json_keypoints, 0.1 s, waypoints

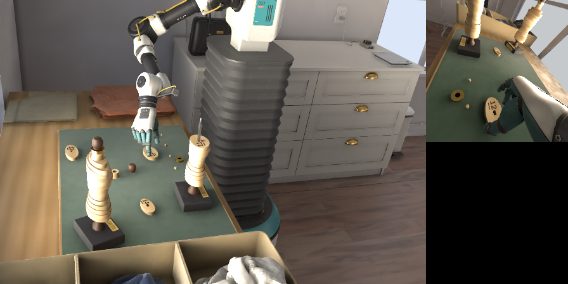R 373 -489 52, 11 20 -97, 88 -48 0, 54, tips 15 -1 124, 15 94 125, 6 43 74, -10 40 66, -21 39 59. Base. Camera 1699 -773 822, -82 31 -47, 30 95 11
{"arm": {"points": [359.7, -512.7, 168.5, 340.0, -471.1, 51.6, 405.1, -507.0, 51.5], "thumb": [15.1, -0.9, 124.5], "index": [15.1, 93.8, 125.3], "middle": [6.5, 43.2, 73.8], "ring": [-9.8, 40.3, 66.1], "little": [-21.0, 38.8, 59.3]}, "base": [0.0, 0.0, 0.000]}

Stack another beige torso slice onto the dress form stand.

{"arm": {"points": [352.1, -513.9, 166.9, 339.7, -466.6, 50.9, 400.5, -511.8, 50.7], "index": [15.1, 93.7, 125.3], "middle": [6.5, 43.1, 73.8], "ring": [-9.8, 40.4, 66.3], "little": [-20.7, 38.8, 59.3]}, "base": [-0.6, 0.1, 0.000]}
